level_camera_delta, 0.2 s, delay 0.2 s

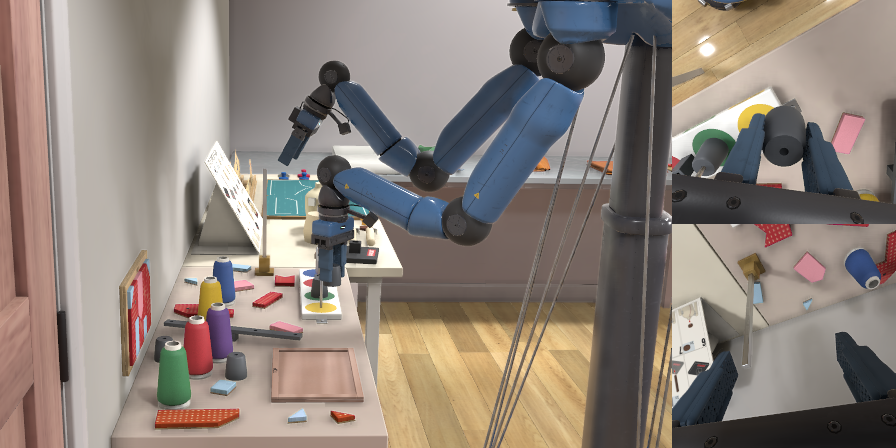R -106 322 2065, -47 88 7, -16 0 -99, 94. L 5 535 1782, 0 100 0, -57 0 -82, 37. Base. Camera 646, 1 23 97, 100 -2 0

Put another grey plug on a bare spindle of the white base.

R500500500 L478488545500500500490
